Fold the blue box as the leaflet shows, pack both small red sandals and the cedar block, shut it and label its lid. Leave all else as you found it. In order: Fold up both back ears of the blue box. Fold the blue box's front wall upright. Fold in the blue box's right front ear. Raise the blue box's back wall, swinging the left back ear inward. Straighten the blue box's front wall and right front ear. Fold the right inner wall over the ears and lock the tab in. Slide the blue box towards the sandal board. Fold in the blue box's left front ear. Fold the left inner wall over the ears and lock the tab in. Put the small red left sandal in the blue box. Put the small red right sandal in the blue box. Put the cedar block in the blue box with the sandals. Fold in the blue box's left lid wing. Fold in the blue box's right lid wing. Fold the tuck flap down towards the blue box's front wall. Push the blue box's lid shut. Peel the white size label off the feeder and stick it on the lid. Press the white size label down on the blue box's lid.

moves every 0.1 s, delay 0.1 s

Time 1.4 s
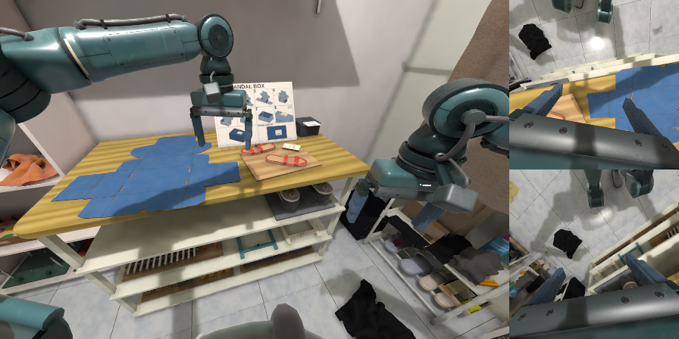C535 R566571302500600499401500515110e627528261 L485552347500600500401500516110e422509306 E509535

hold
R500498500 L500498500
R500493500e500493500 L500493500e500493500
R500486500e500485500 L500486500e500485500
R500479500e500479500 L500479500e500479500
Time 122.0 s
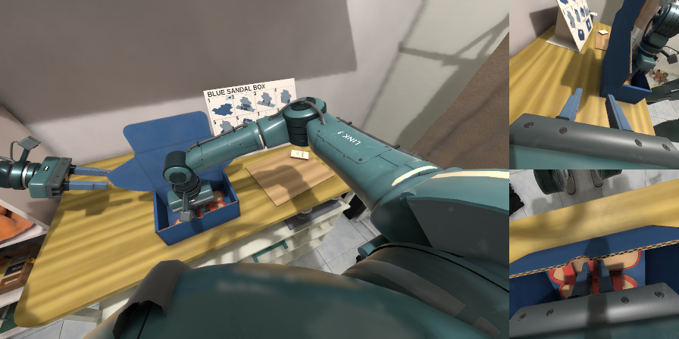C545 R460626319500600500410500457014e530549332 L397594333579550536543498410043e380548244 E475545

R500503500500500500516
R500501500
hold
hold
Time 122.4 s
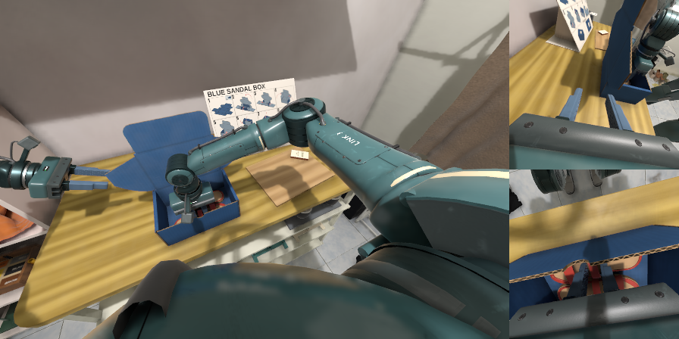C545 R460628319500600500410500457030e530548332 L397594333579550536543498410043e380548244 E475545

hold
hold
R500492500
R500482501
R502468507
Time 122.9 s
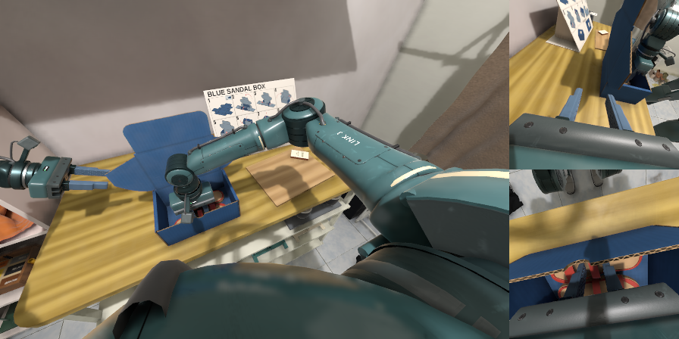C545 R460625319500600500410500457030e530546332 L397594333579550536543498410043e380548244 E475545

R506457513
R511453521
R517457526e524476505
R528469529e532481505
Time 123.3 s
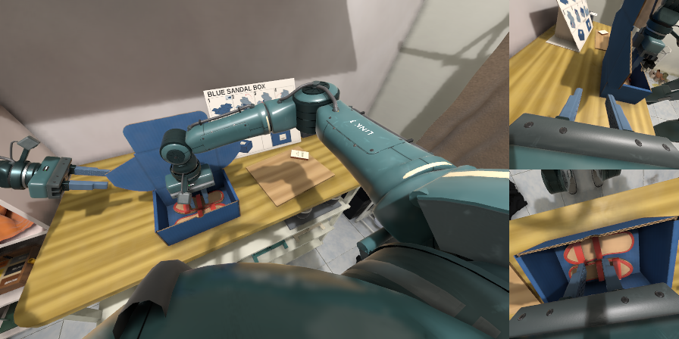C545 R463608326500600500410500457030e538537335 L397594333579550536543498410043e380548244 E475545

R539481528e541489505
R548492527e548495503
R553498527e550498500
R556501527e553499496
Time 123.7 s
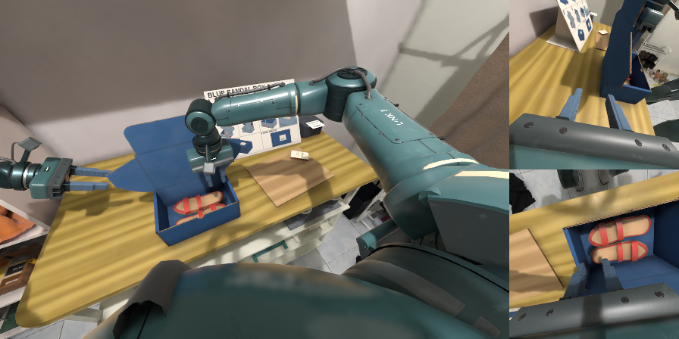C545 R480601337500600500410500457030e557534336 L397594333579550536543498410043e380549244 E475545

R555500527500499499500
R553501529500496499500
R550502533500492499500
R547503539500486499500
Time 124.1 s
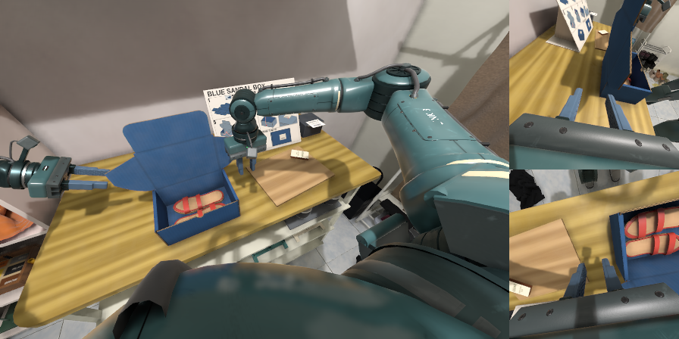C545 R502601349500600500411500454030e576535332 L397593333579550536543498410043e380548244 E475545

R544504542500481499540e525503491
R542504544500479499500e517500493
R542504544500478500500
R541504545501478500500
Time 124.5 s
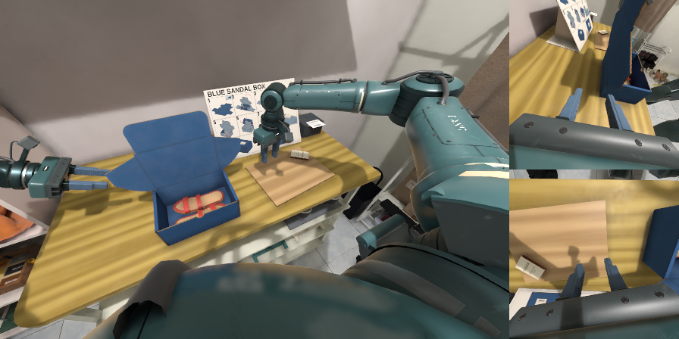C545 R520603367500600500426500432046e585536329 L397593333579550536543498410043e380548244 E475545

R541504544501477499500
R541504544500477499500
R541504544500478499500
R540504543501478499500e489503505
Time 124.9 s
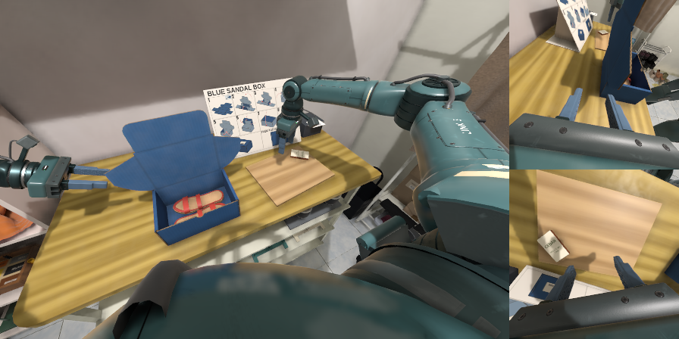C545 R538604386500600499452499413070e585539329 L397593333579550536543498410043e380548244 E475545

R537504539501480500500e485502507
R527503530501485500500
R517503520500490499500
R507501509500494499500
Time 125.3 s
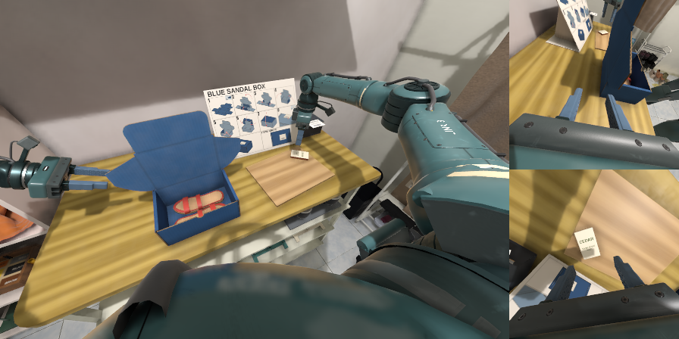C545 R551606400500600500474500403070e578540332 L397594333579550536543498410043e380548244 E475545

hold
R500500500501500500500
hold
hold
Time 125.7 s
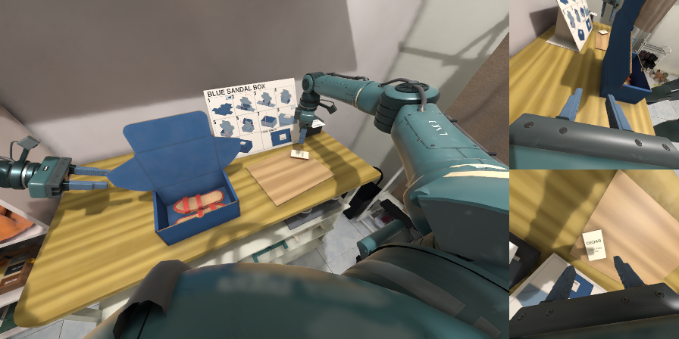C545 R552606401500600500478500403070e578541332 L397594333579550536543498410043e380548244 E475545

R501506500
R502515499500501500500
R504529497500502500500
R505538496500503500500
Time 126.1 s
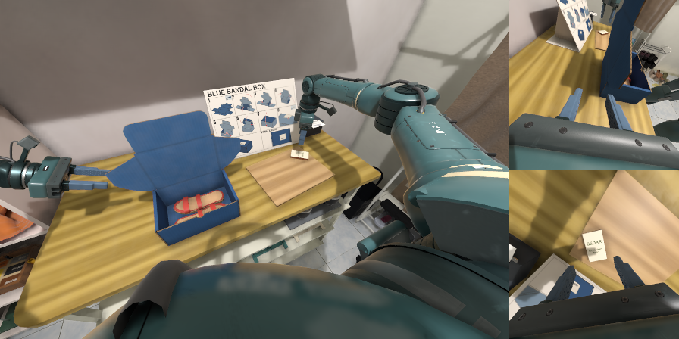C545 R553610401500600500477500403070e578543332 L397594333579550536543498410043e380548244 E475545

R504541497
R502536498500501500500
R500527499
R500518500
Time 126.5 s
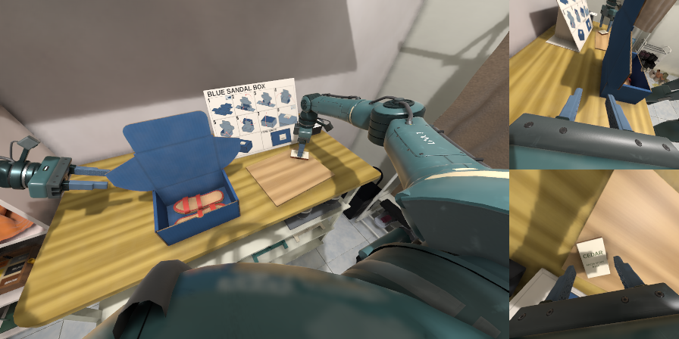C545 R554626400500600500474500403070e577551332 L397594333579550536543498410043e380548244 E475545

R500509500
R500504500500500500473
R500500500
hold
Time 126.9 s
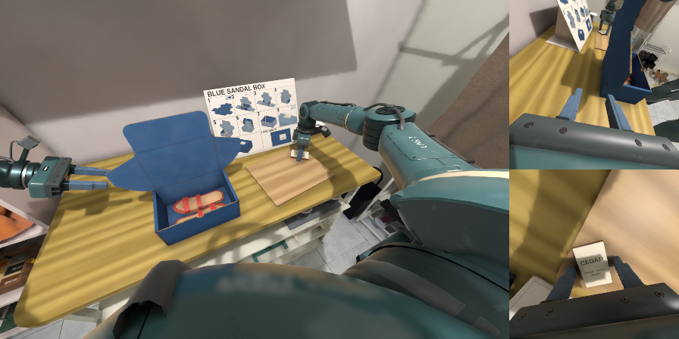C545 R554630400500600500474500403059e576552332 L397594333579550536543498410043e380548244 E475545

hold
hold
hold
R500499500500500500492
R500493500
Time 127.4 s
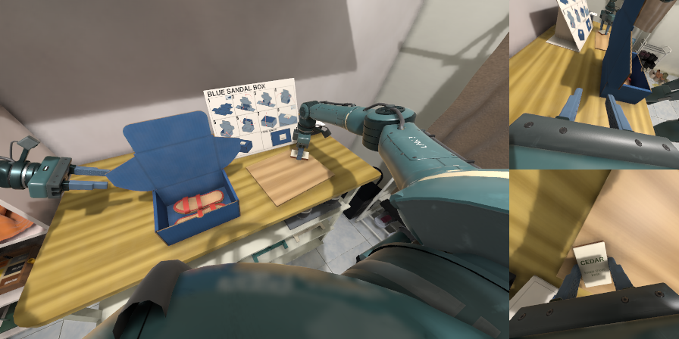C545 R554629400500600500474500403049e576552332 L397594333579550536543498410043e380548244 E475545

R500485500
R500475500e506484501
R500470500
R500474500
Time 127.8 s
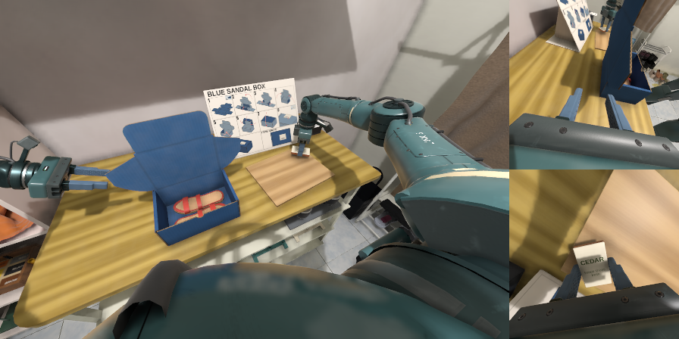C545 R554620400500600500474500403049e578547332 L397594333579550536543498410043e380548244 E475545

R500483500
R500492500
hold
hold
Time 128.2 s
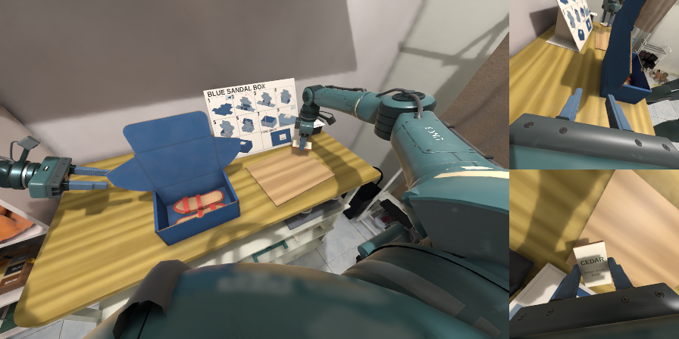C545 R554616400500600500474500403049e579545331 L397594333579550536543498410043e380548244 E475545

hold
R495495495500503500500
R489489488500507500500
R480480479500512500500
R471474470500516500500
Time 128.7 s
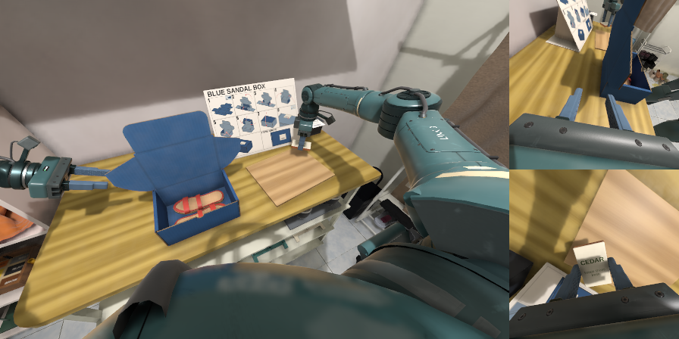C545 R551613397500600500468500405049e583542330 L397594333579550536543498410043e380548244 E475545

R464474464500518501500
R460479462500518501500e508488496
R457487461499518501500e501491499
R455494460499518500500e493492503
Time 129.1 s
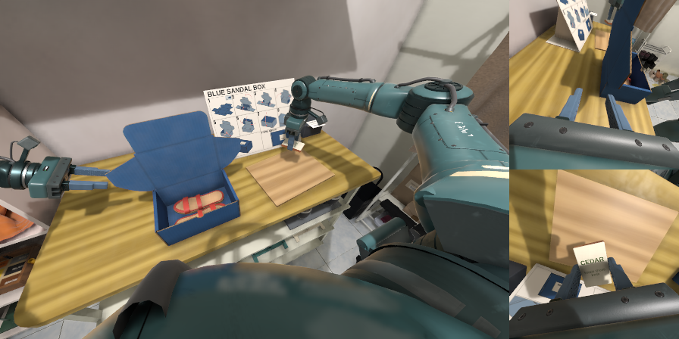C545 R536603382500600501445501416049e587537328 L397594333579550536543498410043e380549244 E475545

R453498458499518500500
R452498458500518501500
R453498459500518501500
R453499459500518501500
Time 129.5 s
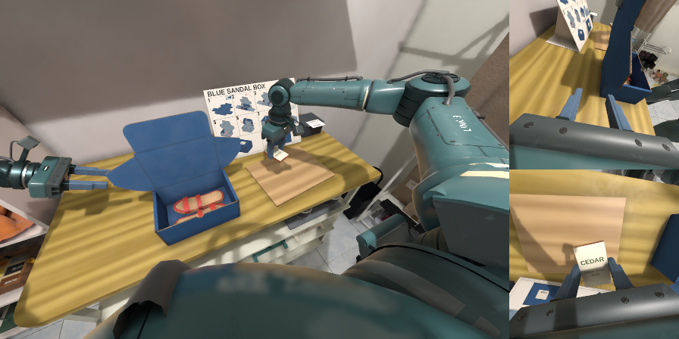C545 R517602365500600501426501433049e582536330 L397593333579550536543498410043e380548244 E475545

R453499459499518501500e473495509
R452499460499516501500e465494510
R450500464500512500500
R448502467500508500500
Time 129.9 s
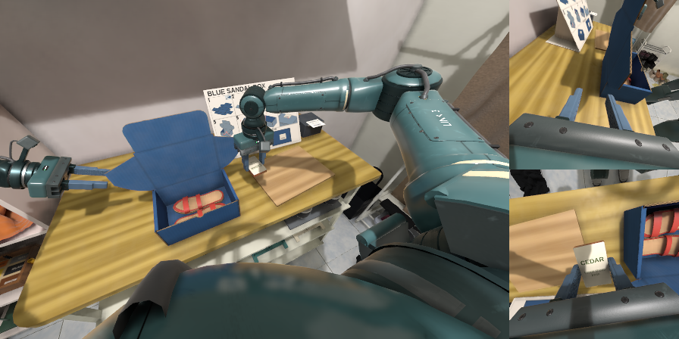C545 R498601348500600500412500452049e568534335 L397594333579550536543498410043e380548244 E475545

R446503471
R444503474499502501500e447500502
R445506475
R448509477
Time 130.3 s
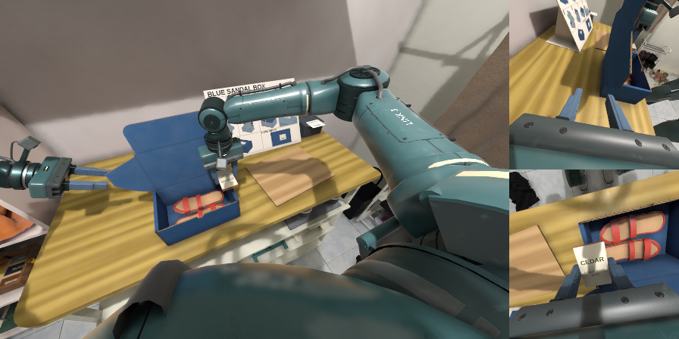C545 R475602336501600500410501457049e546534336 L397593333579550536543498410043e380548244 E475545

R456520480
R467531485
R481538491
R490537496
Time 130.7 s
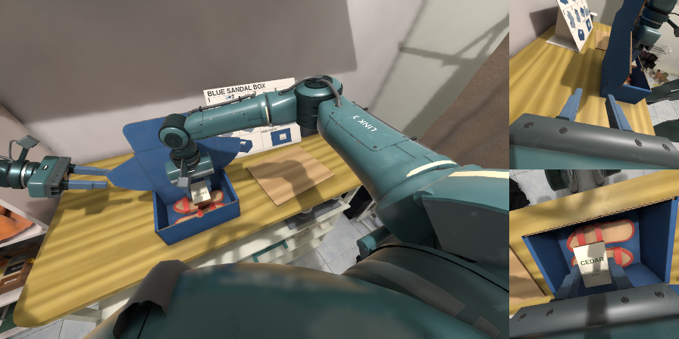C545 R459612328501600499410500457049e531542333 L397593333579550536543498410043e380548244 E475545

R496529499e493513497
R499520499
R500510500
R501505500500500500513
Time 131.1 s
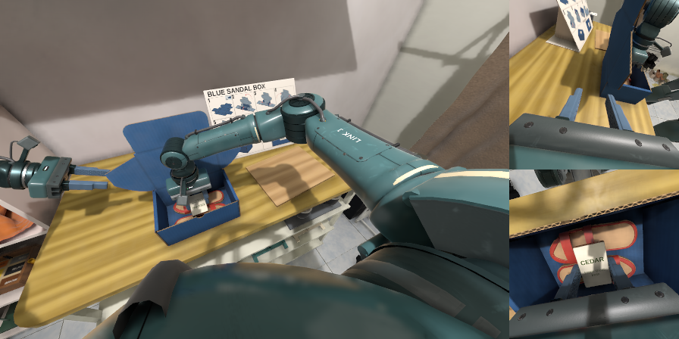C545 R457623327500600500410500457049e528547332 L397594333579550536543498410043e380549244 E475545

hold
hold
hold
hold
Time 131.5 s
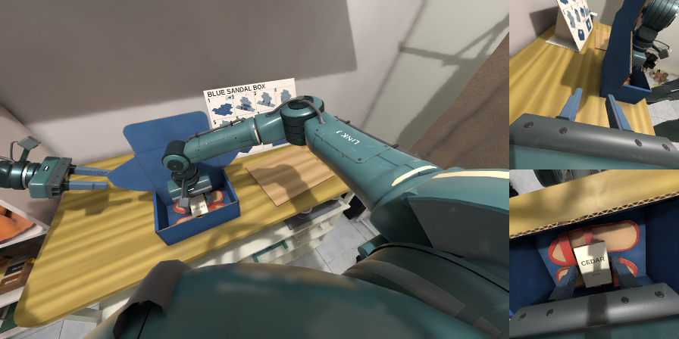C545 R457624328500600500410500457062e528547332 L397594333579550536543498410043e380548244 E475545

hold
R500499500
R500493500
R500484499
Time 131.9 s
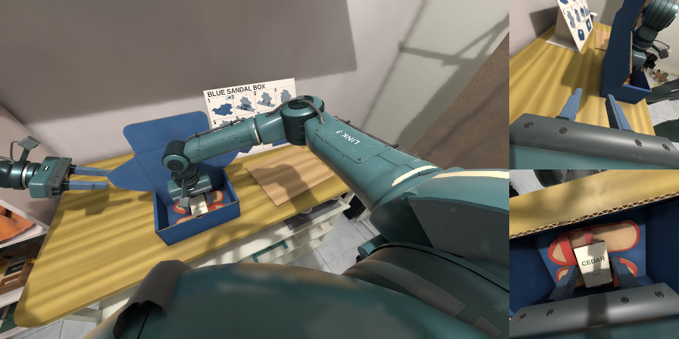C545 R457624328500600500410500457062e529547332 L397594333579550536543498410043e380548244 E475545

R501470499
R503460500
R512462505
R523472510500500500468e525481506
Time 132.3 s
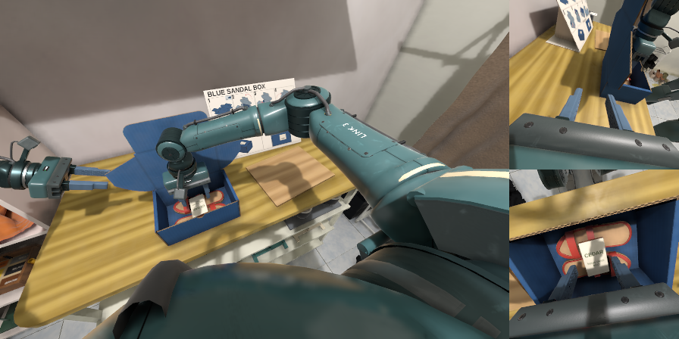C545 R458610328500600500410500457062e532540333 L397594333579550536543498410043e380548244 E475545

R535485517
R543494521
R544504521
R538510518
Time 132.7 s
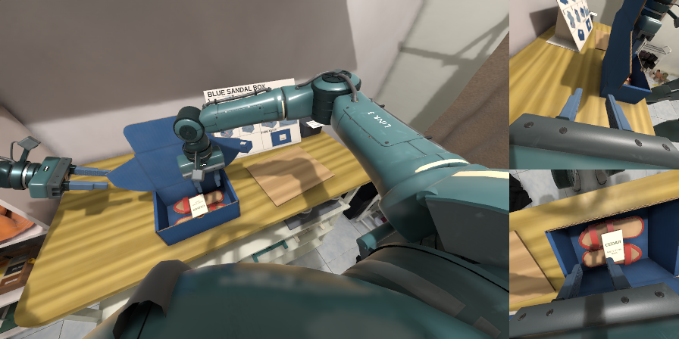C545 R473605335500600500410500457036e549537336 L397594333579550536543498410043e380549244 E475545

R526520512
R514526507e509510500
R505523503e500507500
R501514502
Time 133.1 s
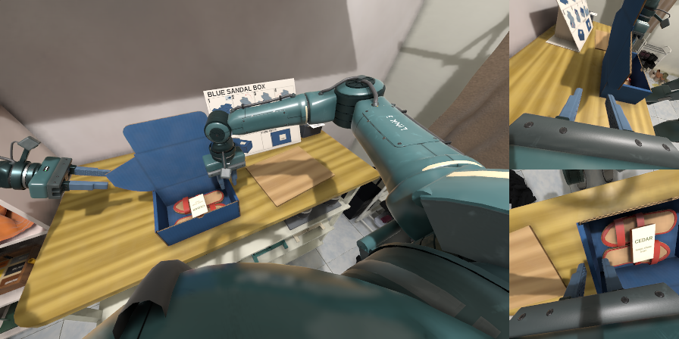C545 R483613339500600500410500457030e555540336 L397594333579550536543498410043e380549244 E475545

hold
hold
R500500499
R500500499500500500470
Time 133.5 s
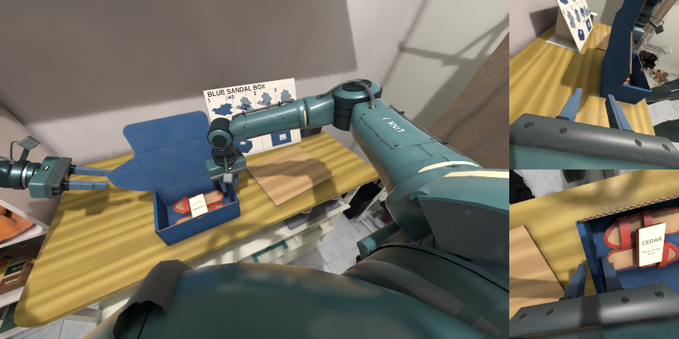C545 R483615339500600500410500457030e555541336 L397594333579550536543498410043e380548244 E475545

hold
hold
hold
hold
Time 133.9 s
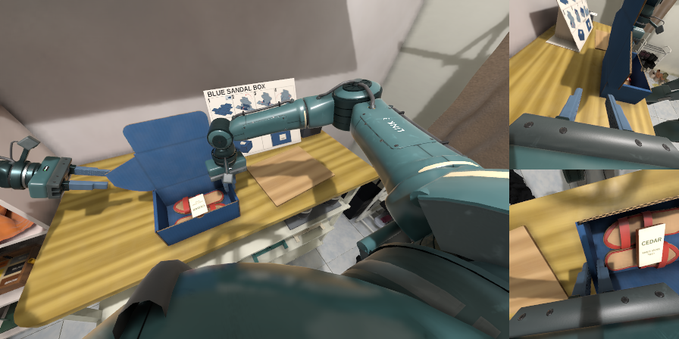C545 R483615339500600500410500457009e555541336 L397594333579550536543498410043e380548244 E475545

hold
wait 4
L505500503
L511500505
L520500505
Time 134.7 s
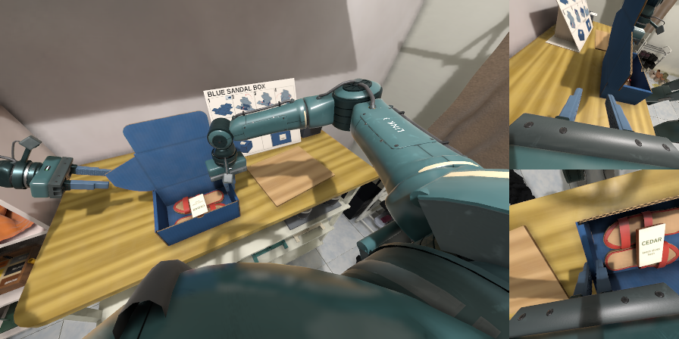C545 R483615339500600500410500457009e555541336 L399594334579550536543498410043e380548245 E475545

L526500502
L530500495
L531499487500500500522
L532499485
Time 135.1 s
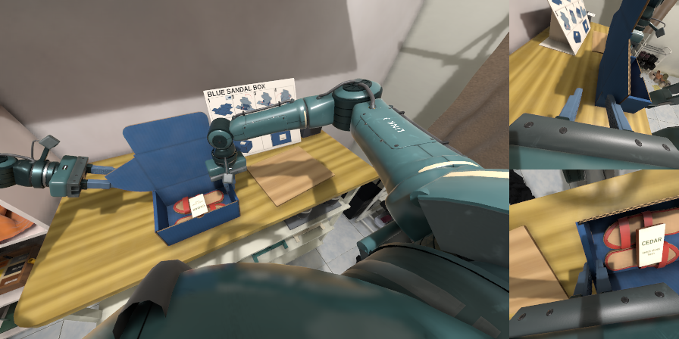C545 R483615339500600500410500457009e555541336 L410593332578550537544499410046e378547239 E475545

L539500488
L538500497
L537499505e502496506
L533499512e506496516
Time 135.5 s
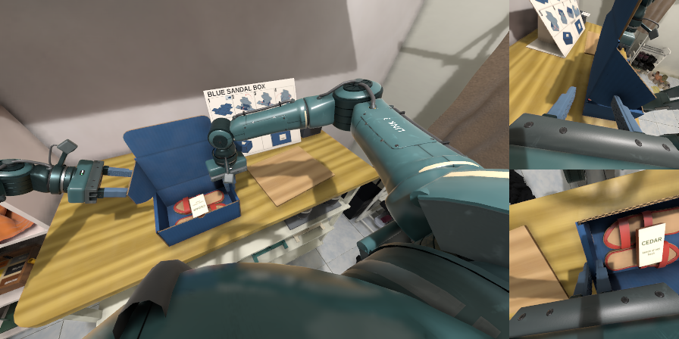C545 R483615339500600500410500457009e555541336 L425593330579550536543498410065e377546238 E475545

L528500514
L518500512
L508501508500500500460
L501500506501500500460
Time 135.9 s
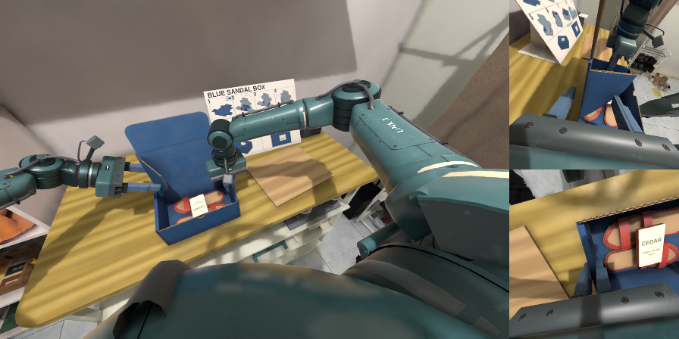C545 R483616339500600500409500458009e555541336 L433594334579550536543498410062e379547243 E475545

L500500504501500500460
L498501503500499500460
L498500503500499500460
L498500503500500500490
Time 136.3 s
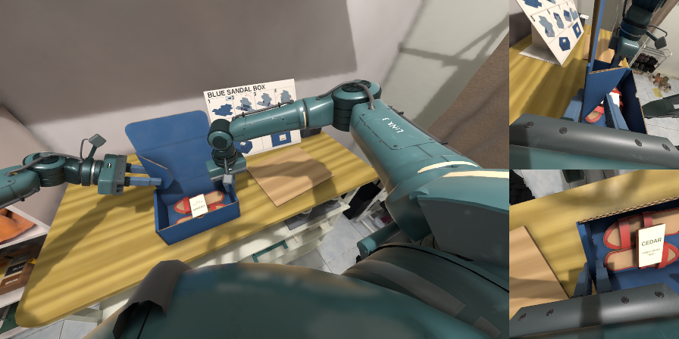C545 R483616339500600500409500458009e555541336 L433594336579550536543498410027e380547244 E475545

L499500503500500500490
L499500502500500500490
L500501501500500500476
hold
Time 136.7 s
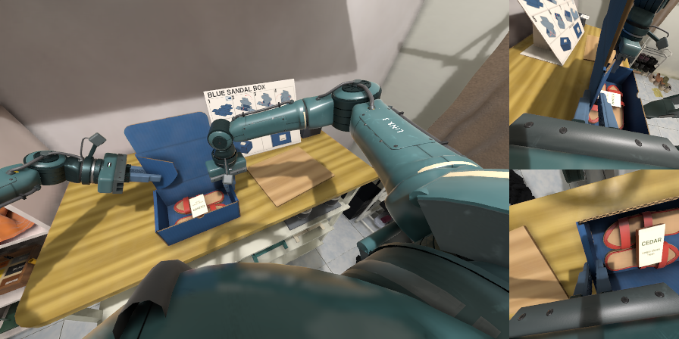C545 R483616339500600500410500457009e555541336 L433594337579550536542498409008e380547245 E475545

hold
hold
L500501501
hold
hold
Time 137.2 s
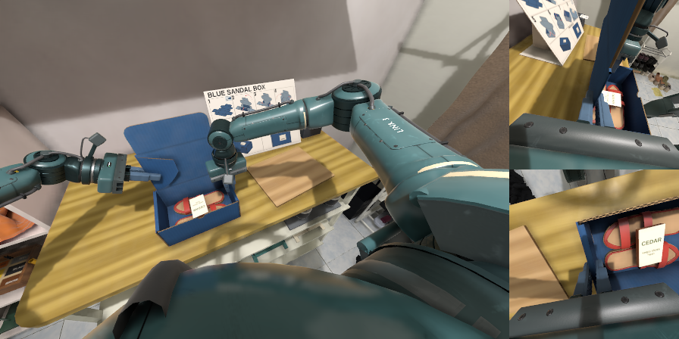C545 R483616339500600500410500457009e555541336 L433594337579550535542498409006e380547245 E475545

R500500500500500500525
hold
hold
hold
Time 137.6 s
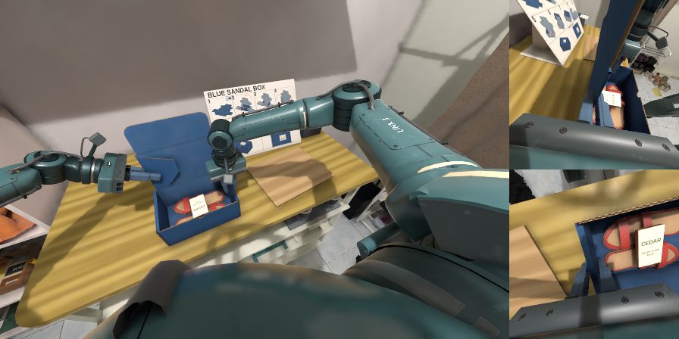C545 R483616339500600500410500457027e555541336 L433594337579550536542498409006e380547245 E475545

hold
hold
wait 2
R500497500
R500492500
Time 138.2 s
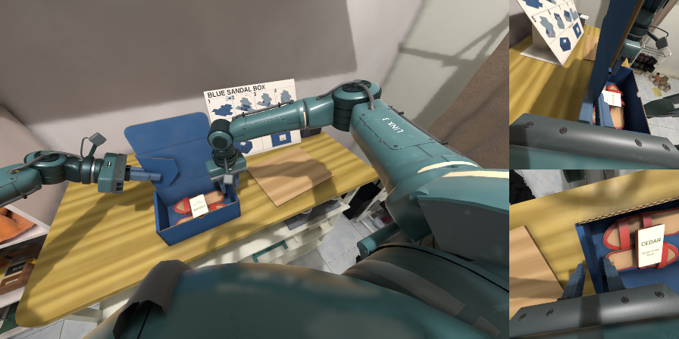C545 R483616339500600500410500457034e555541336 L433594337579550536542498409006e380547245 E475545

R500482501
R501472501501499500500
R504469503502495502500
R511474506504489504500
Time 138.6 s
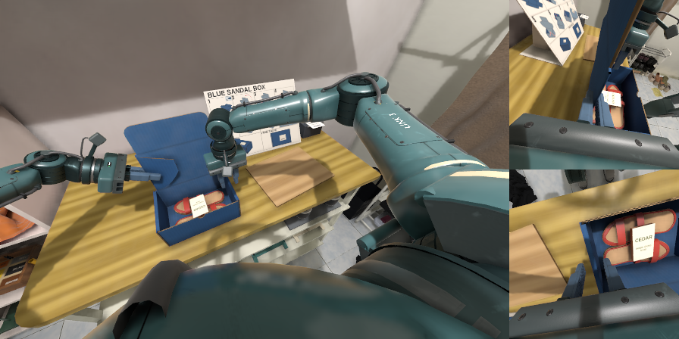C545 R483606340499600501411500454034e557537336 L433594337579550536542498409006e380547245 E475545

R519481510507483507510
R524488513509477510500
R527492515510474511500
R529494516511473511500
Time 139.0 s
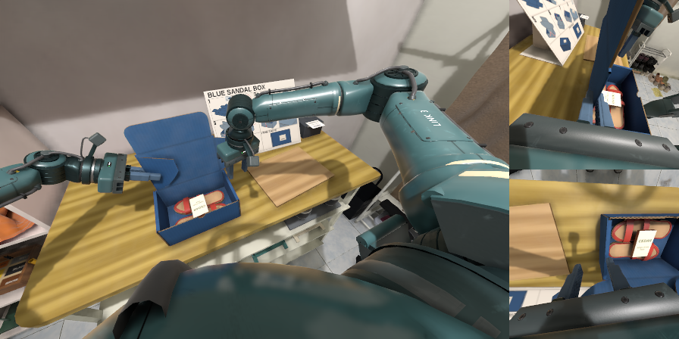C545 R492600345484598510429496430044e575535333 L433594337579550536542498409006e380547245 E475545

R528494515511472511500
R527494515510472512500
R520495516508473514500
R511497518505474516500
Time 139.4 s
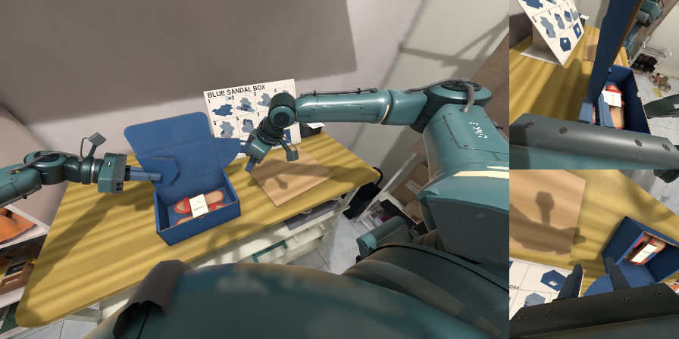C545 R503597351461591513462497408044e596539323 L432594337579550536542498409006e380547245 E475545

R503498521503474517500
R497499523501474518500
R494499523499475520500
R493498523499475521500
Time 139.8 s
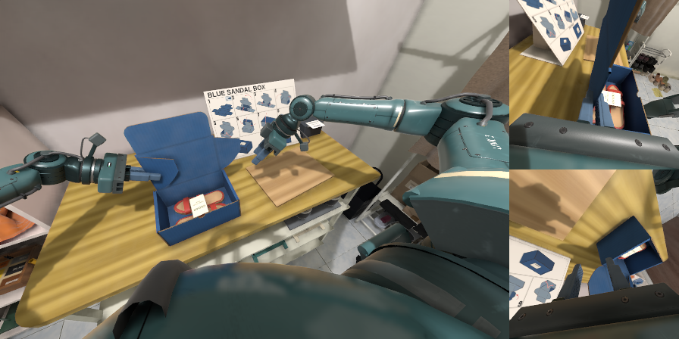C545 R502597360436577495499493400044e599544321 L433594337579550536542498409006e380547245 E475545

R493498522499475520500
R492498522499475520500
R488498523499478518500
R483498526500484514500e450514521
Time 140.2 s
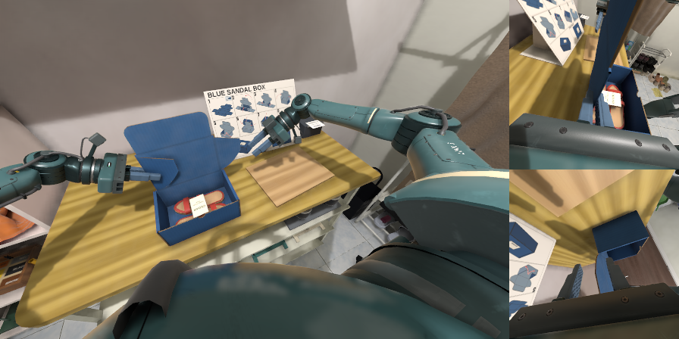C545 R499595370423556469534495406044e586554328 L433594337579550536542498409006e380547245 E475545

R480499524500490508500
R482499520500496504500
R488500512e476506505
R496501506
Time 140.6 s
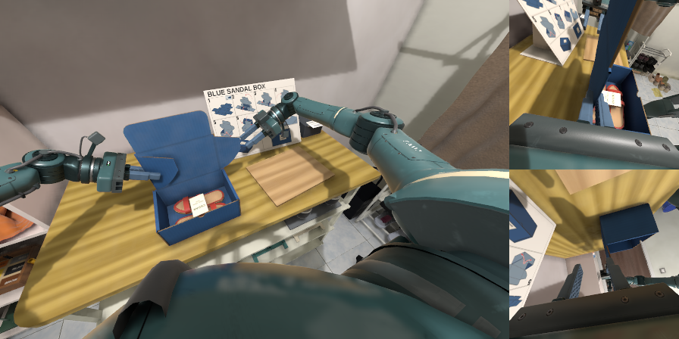C545 R492594377422549462543498410044e569556333 L433593337579550536542498409006e380547245 E475545

hold
hold
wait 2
R495500499
R489500496
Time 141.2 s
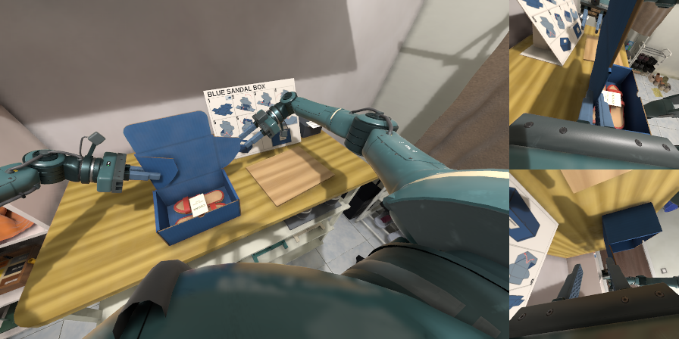C545 R492594378422550462543498410044e568556333 L433593337579550536542498409006e380547245 E475545

R481500490500499500500
R478500483
R483500475500499500500
R490500469500499500522
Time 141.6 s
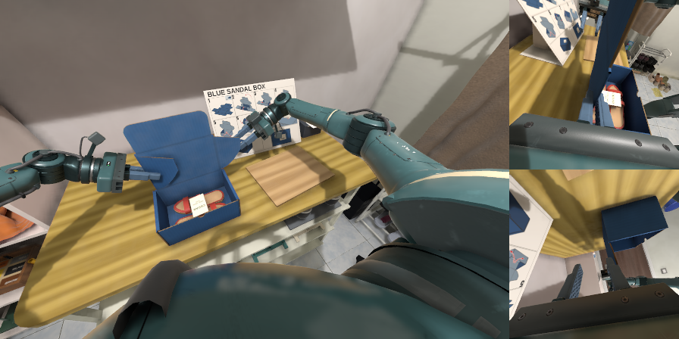C545 R484594373422550461543498410044e570557332 L433593337579550536542498409006e380547245 E475545

R492499466
R485499463e518497495
R479500467500500500500e508499498
R473500473e497501501
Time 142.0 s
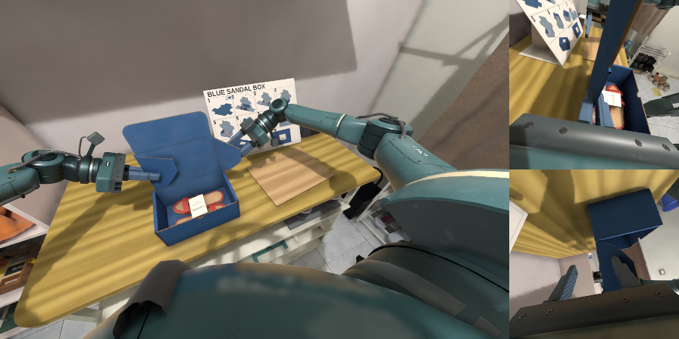C545 R480594359423550461544498410066e577557330 L432593337579550535541498409006e380547245 E475545

R470500480e489502503
R471500487e485501504
R478500493e486501504
R487501499500501500460
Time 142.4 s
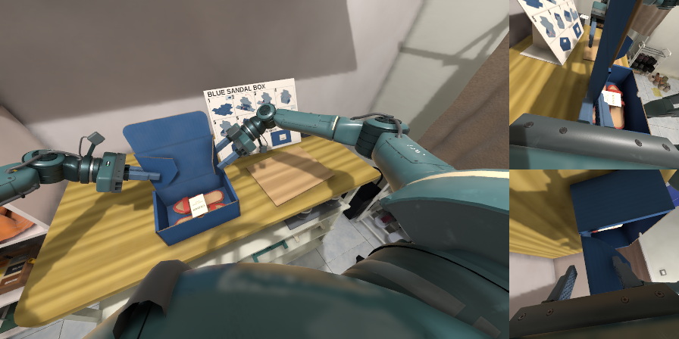C545 R468594351423550461544498410066e572558332 L432594337579550536542498409006e380547245 E475545

R494500502500501500460
R497500503500500500460
R498500503500500500460
R498500504500500500460
